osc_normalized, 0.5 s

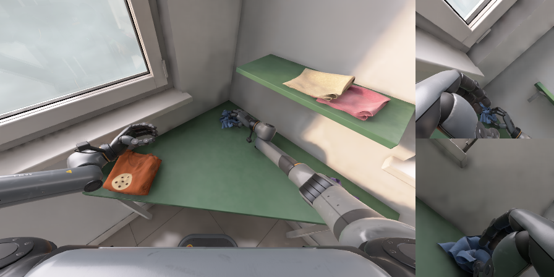R 742 -152 818, 54 40 -74, 57 48 67, 27, tips 18 30 121, 26 70 123, 6 76 123, -15 77 121. L 468 209 1007, 11 -99 -9, -99 -11 1, 35, tips 17 -21 123, 26 -72 125, 6 -72 125, -15 -72 121. Base. Head 0 50. Camera 127 0 1398, 64 0 -77, 0 -100 0

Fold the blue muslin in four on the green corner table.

[-0.030, 0.018, -0.036, -0.227, -0.002, 0.157, 0.91, -0.005, -0.016, 0.012, -0.006, -0.032, -0.001, 0.000, -0.054, -0.002, 0.009, -0.089, 0.001, 0.000, 0.000, 0.000, 0.000, 0.000, 0.000, 0.28, 0.000, 0.000, 0.000, 0.000, 0.000, 0.000, 0.000, 0.000, 0.000, 0.000, 0.000, 0.000, 0.000, 0.000, 0.000, 0.000, 0.000]
